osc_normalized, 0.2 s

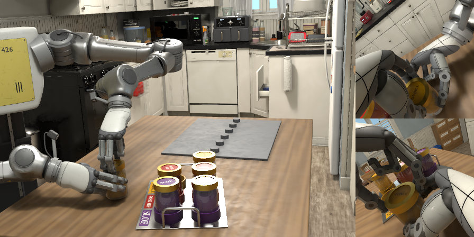R 615 168 44, -12 87 -47, 99 13 0, 52, tips 13 17 134, 26 85 135, 7 86 135, -11 47 60. L 613 170 92, -1 1 -100, -76 65 1, 52, tips 13 -17 134, 26 -85 135, 6 -85 135, -11 -45 63. Base. Camera 1614 -246 484, -82 51 -25, 54 84 -6

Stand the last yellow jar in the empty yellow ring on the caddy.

[0.001, -0.003, 0.000, 0.000, 0.000, 0.000, 0.28, 0.000, 0.000, 0.000, 0.000, 0.000, 0.000, 0.000, 0.000, 0.000, 0.000, 0.000, 0.000, 0.006, 0.005, -0.002, 0.003, -0.001, -0.543, 0.29, 0.000, 0.000, 0.000, 0.000, 0.000, 0.000, 0.000, 0.000, 0.000, 0.000, -0.003, -0.011, 0.000, 0.000, 0.000]
